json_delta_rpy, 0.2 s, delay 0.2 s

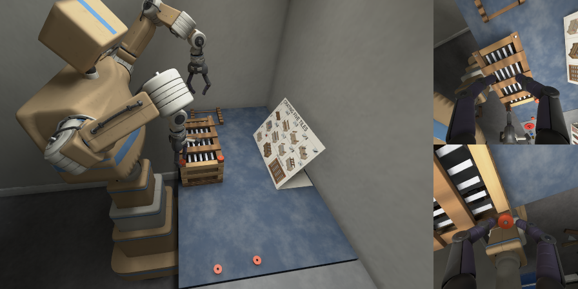R 278 -83 179, 0 -1 -100, -36 -93 1, 35, tips 0 -26 146, 0 26 147. L 380 209 350, 0 0 -100, 94 -34 0, 34, tips 0 26 146, 0 -25 146. Base. Camera 333 -691 821, 12 73 -68, 99 -14 2

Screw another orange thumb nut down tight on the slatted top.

{"right": {"position": {"x": 0.1, "y": -0.3, "z": 0.7}, "rotation": {"roll": 0.0, "pitch": 0.0, "yaw": 25.4}}}
